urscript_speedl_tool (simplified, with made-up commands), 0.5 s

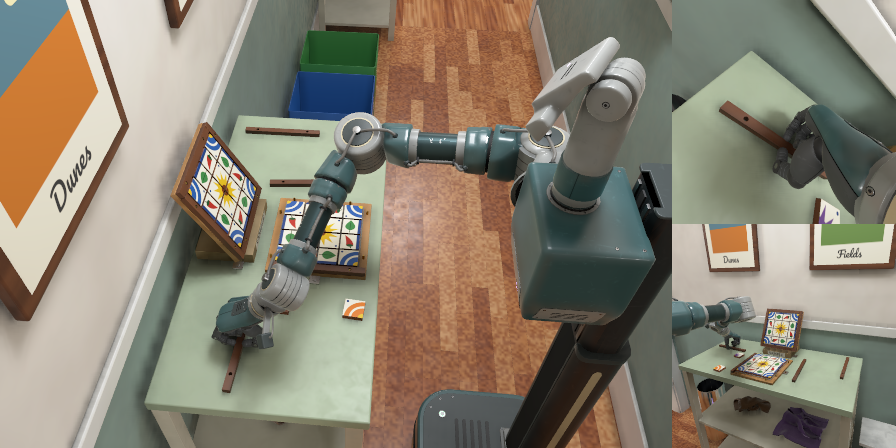R -204 1104 657, 0 100 -1, -99 0 12, 4, tips 18 33 106, 18 60 108, 6 43 69, -9 40 61, -21 39 56. Base. Camera 1105, 0 74 67, 100 0 0

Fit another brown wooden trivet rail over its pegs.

speedl(in_tool([-0.063, -0.004, -0.076, 0.00, 0.00, 0.00]), a=5)
rq_move(255)
set_thumb([0.000, -0.001, 0.002])
set_index([0.000, 0.000, 0.000])
set_middle([0.000, 0.000, -0.011])
set_ring([0.000, 0.002, -0.008])
set_little([-0.002, 0.003, -0.008])
set_base([0.000, 0.000, 0.000])
